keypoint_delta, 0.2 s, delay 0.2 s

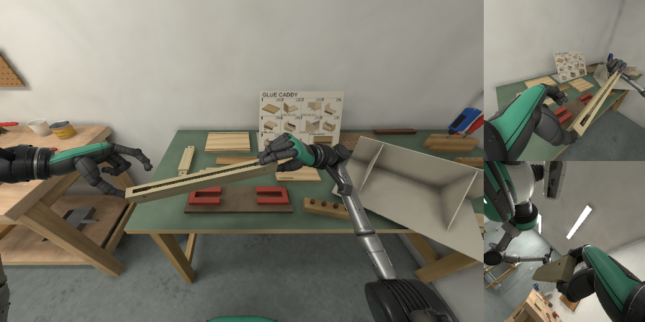R 46 274 293, -94 33 -13, -28 -92 -29, 20, tips 13 28 123, 24 73 124, 6 54 119, -10 43 56, -22 42 51. L -242 282 263, 69 71 -12, -33 17 -93, 62, tips 15 -7 124, 24 -84 125, 7 -85 125, -10 -40 66, -22 -39 60. Base. Head 0 39. Camera 559, 0 66 75, 100 0 0

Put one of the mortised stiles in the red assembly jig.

R501506520497492501504518512t506536484i496475494m500500500r500500500l500500500 L500481509508497518492505497t500493500i500502500m500502499r500499499l501499499 B500500500 E500500
